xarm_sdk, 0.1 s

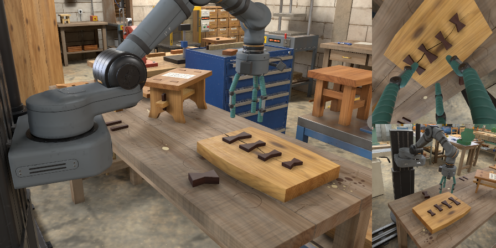R 626 160 170, 0 0 -100, 23 -97 0, 88. Base. Camera 72 -774 534, 32 88 -35, 94 -34 0
arm.set_servo_cartesian([625.8, 159.7, 170.2, -179.9, 0.2, 13.0])
arm.set_gripper_position(583)
base.move(0.0, 0.0, 0.0)

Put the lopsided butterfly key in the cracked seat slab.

arm.set_servo_cartesian([605.6, 148.6, 205.2, -179.9, 0.9, 13.1])
arm.set_gripper_position(730)
